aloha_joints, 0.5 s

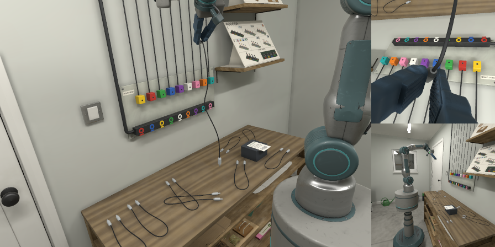R joints -19 -11 89 -32 75 50, 478 16 709, 57 -35 -74, 51 86 -2, 9. Torso joints 247. Base. Camera -93 688 716, 67 -66 -35, -72 -68 -9
[-0.326, -0.184, 1.551, -0.563, 1.301, 0.867, 0.10, 0.247, 0.000, 0.000, 0.000]

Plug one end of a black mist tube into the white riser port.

[-0.319, -0.187, 1.547, -0.565, 1.316, 0.868, 0.00, 0.247, 0.000, 0.000, 0.000]
